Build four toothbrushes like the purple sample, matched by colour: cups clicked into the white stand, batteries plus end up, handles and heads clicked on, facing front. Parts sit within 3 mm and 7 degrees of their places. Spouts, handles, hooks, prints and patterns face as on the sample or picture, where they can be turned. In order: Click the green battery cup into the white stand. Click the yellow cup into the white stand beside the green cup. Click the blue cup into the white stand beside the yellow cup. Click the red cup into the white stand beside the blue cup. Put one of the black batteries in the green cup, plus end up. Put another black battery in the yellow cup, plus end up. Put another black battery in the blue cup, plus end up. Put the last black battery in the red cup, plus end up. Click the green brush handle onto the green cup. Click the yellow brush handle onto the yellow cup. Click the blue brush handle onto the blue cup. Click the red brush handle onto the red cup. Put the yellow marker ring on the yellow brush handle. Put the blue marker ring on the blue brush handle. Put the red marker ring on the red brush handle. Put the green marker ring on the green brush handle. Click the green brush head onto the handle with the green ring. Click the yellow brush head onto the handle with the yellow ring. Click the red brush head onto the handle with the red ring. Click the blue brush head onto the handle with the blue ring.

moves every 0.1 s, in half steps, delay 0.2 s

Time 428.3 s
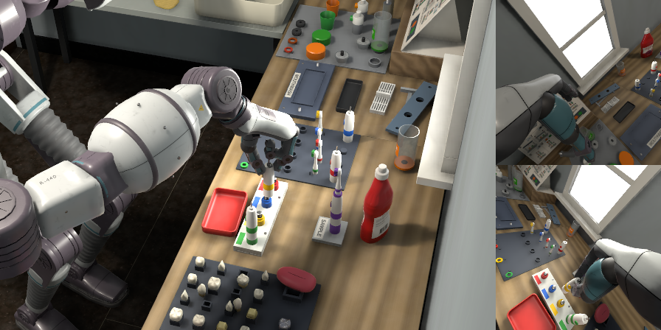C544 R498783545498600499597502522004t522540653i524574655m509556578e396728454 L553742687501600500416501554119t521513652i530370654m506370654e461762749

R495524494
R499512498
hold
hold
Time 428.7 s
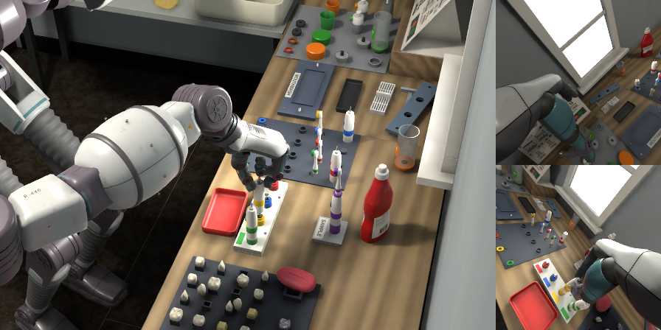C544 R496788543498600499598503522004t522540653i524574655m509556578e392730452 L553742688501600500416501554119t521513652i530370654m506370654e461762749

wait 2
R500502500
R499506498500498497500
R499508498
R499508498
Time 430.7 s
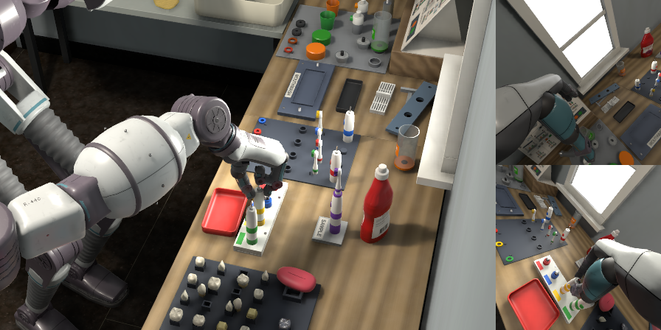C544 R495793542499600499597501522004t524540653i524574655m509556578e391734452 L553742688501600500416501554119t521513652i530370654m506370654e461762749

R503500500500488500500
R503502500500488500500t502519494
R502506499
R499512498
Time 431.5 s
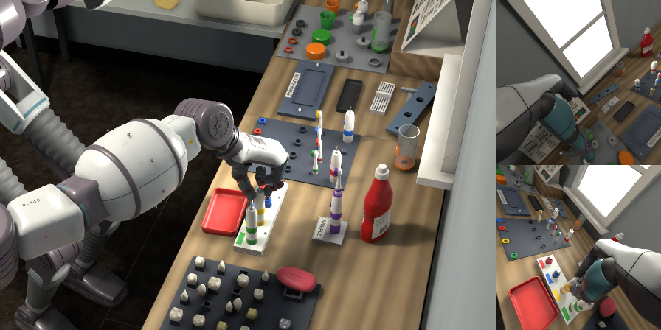C544 R496794542499600499595501530004t523540653i524574655m509556578e391733452 L552742688501600500416501554119t521513652i530370654m506370654e461762749

R499518498
R499514498
hold
hold
hold
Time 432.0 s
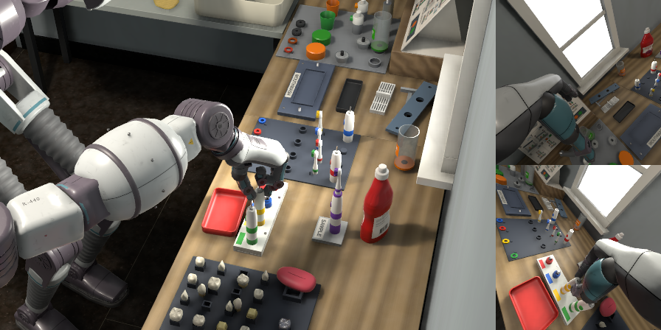C544 R496794542499600499595501530004t523540653i524574655m509556578e390733452 L552742688501600500416501554119t521513652i530370654m506370654e461762749

hold
hold
R502502499
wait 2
R500502500
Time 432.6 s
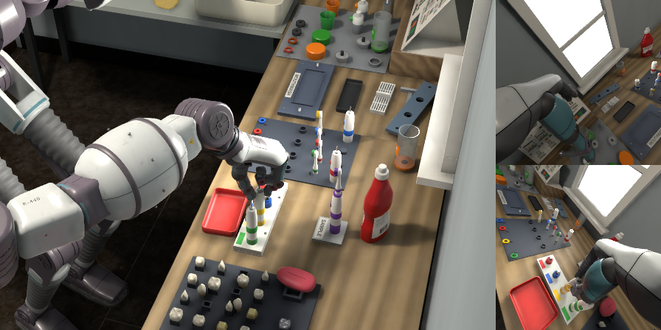C544 R496794542498600499595502530004t522540653i524574655m509556578e391733452 L553742688501600500416501554119t521513652i530370654m506370654e461762749

hold
R500500500
hold
hold
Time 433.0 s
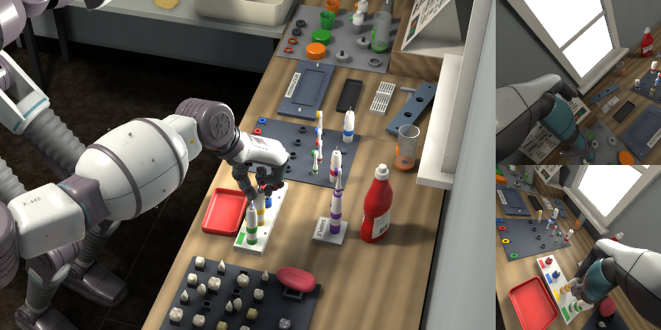C544 R496794542498600499595502530004t522540653i524574655m509556578e391733452 L553742688501600500416501554119t521513652i530370654m506370654e461762749

hold
Rt502515496i502485495
R500506500t501506499i501494499
R498512501t500499500i500501500
R498514501
Ri500501500
Rt500499500i500501500
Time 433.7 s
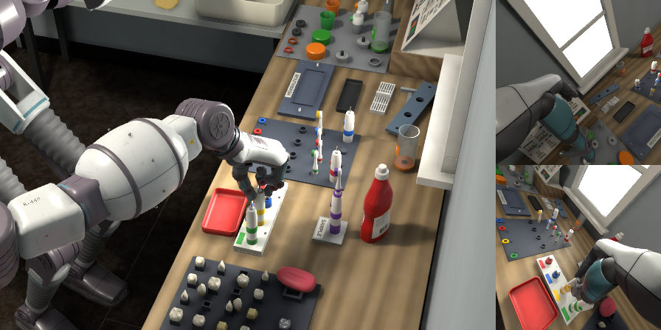C544 R496794542499600499595502530006t521538653i524575655m509556578e391733452 L552742688501600500416501554119t521513652i530370654m506370654e461762749

Rt500498500i500503500
Rt500494500i499508500m500500502
Rt500493500i498509500m500498508
Rt500496500i499505500m500499511
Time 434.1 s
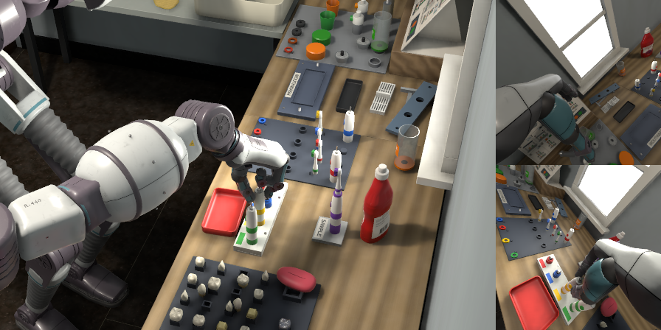C544 R496795542498600499595502530009t521537653i524577655m509556578e391734452 L553742688501600500416501554119t521513652i530370654m506370654e461762749

Rt500500501m500499509
R500492500i500499500m500500503
R500484500t500501500m500500503
R500472500m500500503
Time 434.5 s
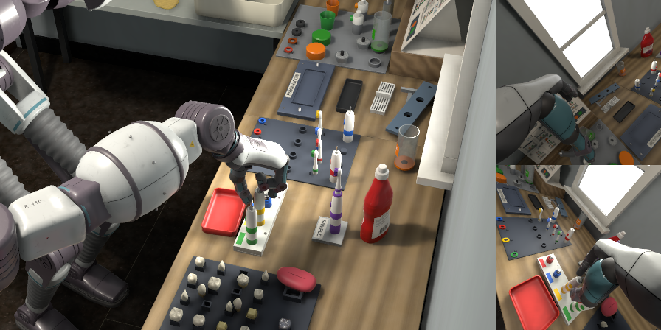C544 R496795542498600499595502530016t521532653i523584655m509554589e391734452 L553742688501600500416501554119t521513652i530370654m506370654e461762749

R500464500
R500442500m500501502e503464498
R504422502e506452498
R514406515e522448506
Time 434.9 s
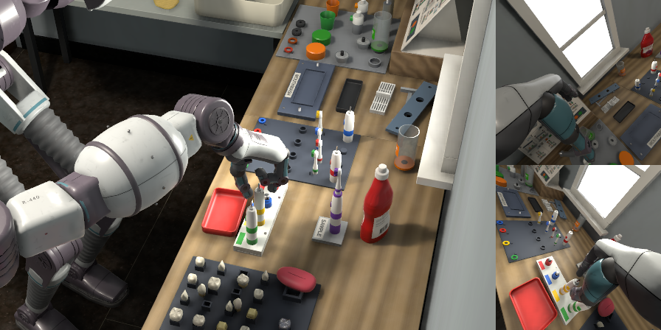C544 R496787542498600499595502530015t521533653i523584655m509554592e391730452 L553742687501600500416501554119t521513652i530370654m506370654e461762749

R524406532e542450516
R541430554500502500500e567460530
R554458572e588474544
R562490583e598492554
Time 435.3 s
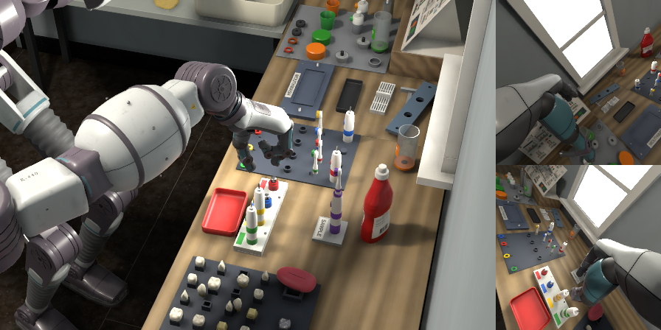C544 R500769548499600499595501530016t521533653i523584655m509555593e399720455 L553742687501600500416501554119t521513652i530370654m506370654e461762749

R565510586e593504558
R563520588e588510561
R563524588500500497500e588512567
R563528588e583516568
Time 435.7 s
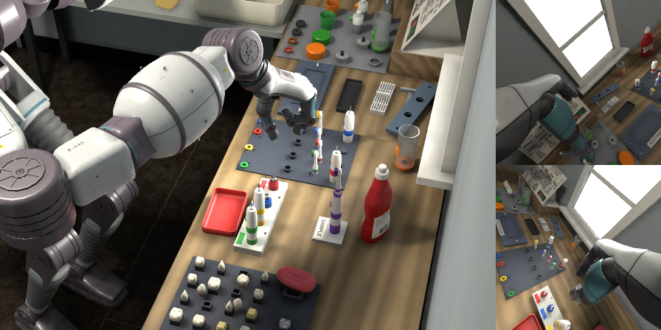C544 R512769564498600499596502529016t521533653i523584655m509555593e418719467 L553742688501600500416501554119t521513652i530370654m506370654e461761749

R565528586500502497500e578516571
R565526586e574516575
R562526586e569518578
R562528586e566520581
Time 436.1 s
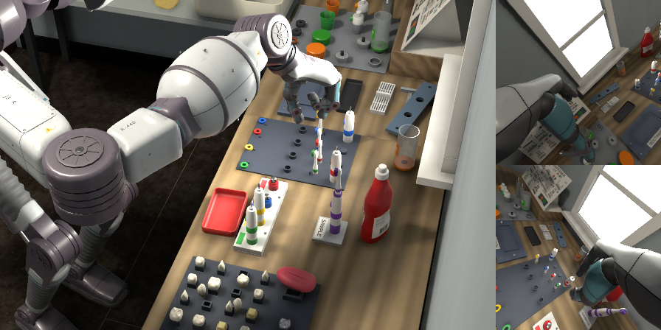C544 R525774582498600499596502529016t521533653i523584655m509555593e435722482 L553742688501600500416500554119t521513652i530370654m506370654e461762749

R564532585e561520582
R561542582500502497500e553526580
R556548575e545528576
R542556556e532532559
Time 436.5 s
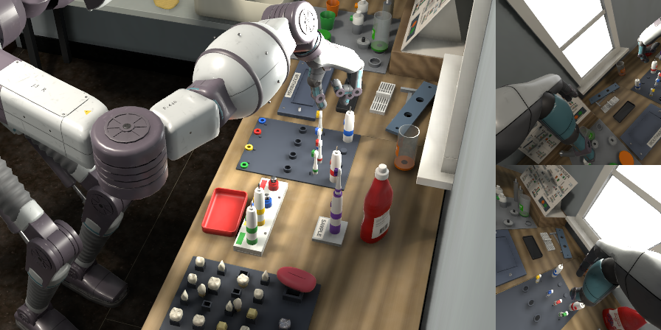C544 R538780600498600499596502528016t521533653i523584655m509555593e448726499 L553742688501600500416500554119t521513652i530370654m506370654e461762749

R528562537e517540540
R515552516e506530518
R506540505
R500522500500500497500
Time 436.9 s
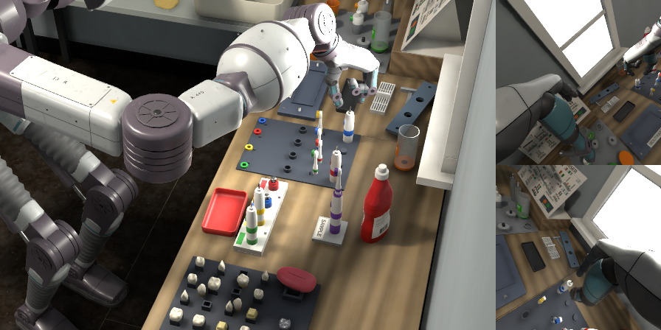C544 R546792611499600500596501528016t521533653i523584655m509555593e454732509 L553742688501600500416501554119t521513652i530370654m506370654e461762749

R498508501
hold
hold
hold
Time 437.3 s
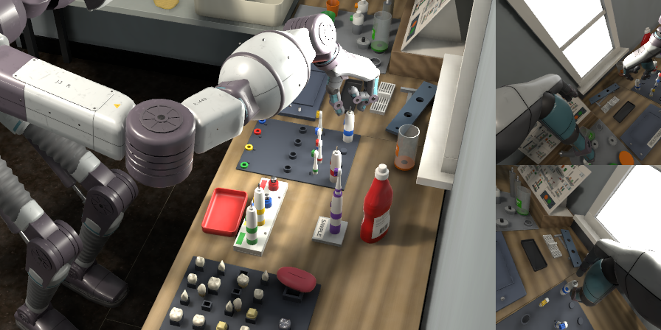C544 R546795611500600500596500528016t521533653i523584655m509555593e453734509 L553742688501600500416501554119t521513652i530370654m506370654e461762749

R500502500
R500506500
R499510498
R499512498
R500510500
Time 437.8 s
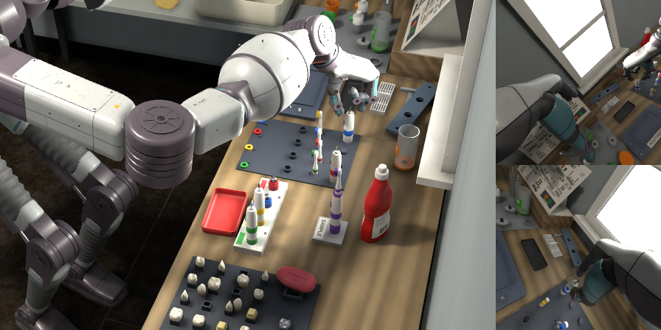C544 R546797610500600500596500528016t521533653i523584655m509555593e453734509 L553742688501600500416501554119t521513652i530370654m506370654e461762749

R500508500
R500508500
R500510500
R500510500
